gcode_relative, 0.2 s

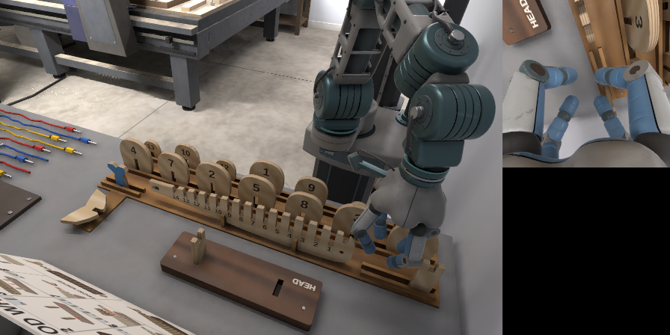R 518 182 124, 1 0 -100, -52 85 0, 39, tips 0 -29 157, 29 0 157, 0 29 157, -29 0 157. Base. Camera 950 130 578, -69 -35 -63, -47 88 3

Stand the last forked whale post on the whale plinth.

G91 G1 X-17.0 Y44.7 Z-3.7 A-0.2 B0.1 C9.6 S38.9
